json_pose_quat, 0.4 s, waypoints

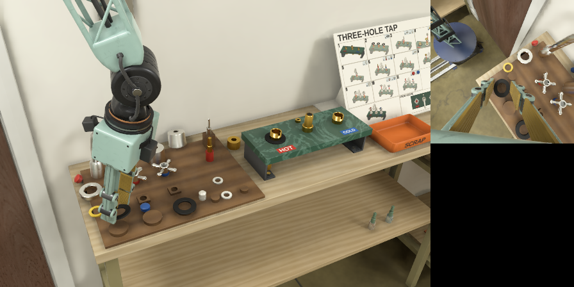R 689 158 58, -18 17 -97, 69 73 0, 49. Camera 588 -576 720, 35 74 -57, 91 -42 1
{"arm": {"position": [0.689, 0.158, 0.058], "rotation": [0.115, -0.366, -0.922, -0.045], "gripper": 0.049}}

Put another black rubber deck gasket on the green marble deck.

{"arm": {"position": [0.848, 0.172, 0.095], "rotation": [0.167, -0.555, -0.807, -0.114], "gripper": 0.046}}
